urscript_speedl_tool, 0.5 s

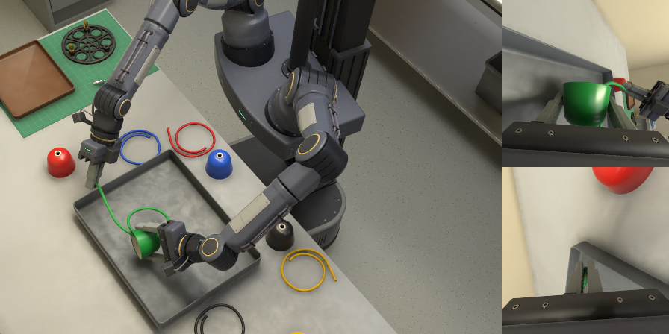R -302 1551 987, -25 81 -53, 44 58 68, 6. L -159 1567 836, -80 49 36, -22 -79 57, 69. Camera 1630, 5 83 56, 100 -6 0

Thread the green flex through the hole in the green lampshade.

speedl(in_tool([-0.033, 0.144, -0.107, -0.27, 0.15, 0.70]), a=5) # right
rq_move(254) # right
speedl(in_tool([0.000, 0.000, 0.000, 0.00, 0.00, 0.00]), a=5) # left
rq_move(119) # left
